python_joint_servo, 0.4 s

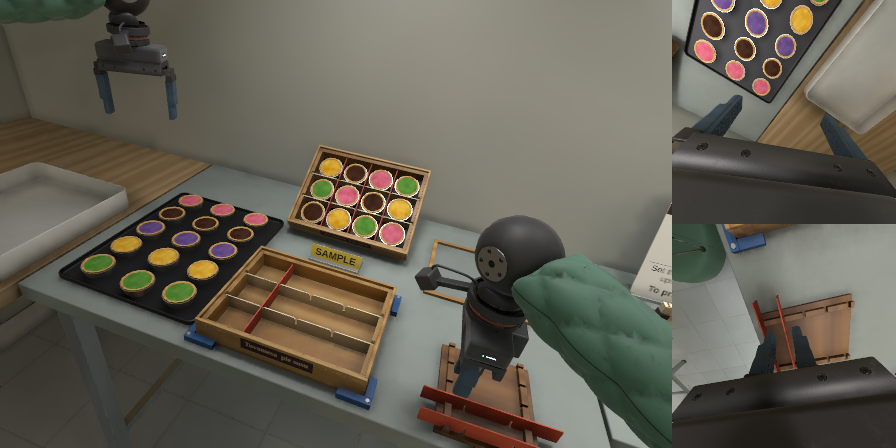R joints 88 108 -77 133 98 -97 135, 406 -594 74, 0 0 -100, 94 -34 0, 24. L joints 112 18 -95 75 109 -97 57, 867 -30 252, 0 0 -100, 0 100 0, 110. Torso joints 454. Camera 82 -356 513, 84 -9 -53, -4 -99 11
right.servo_j([1.540, 1.887, -1.349, 2.317, 1.707, -1.702, 2.360])
right.gripper.move(0.024)
left.servo_j([1.949, 0.308, -1.664, 1.301, 1.909, -1.684, 0.997])
left.gripper.move(0.110)
torso.move(0.454)

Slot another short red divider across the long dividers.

right.servo_j([1.530, 1.910, -1.358, 2.305, 1.696, -1.688, 2.322])
left.servo_j([1.950, 0.308, -1.664, 1.302, 1.910, -1.684, 0.998])
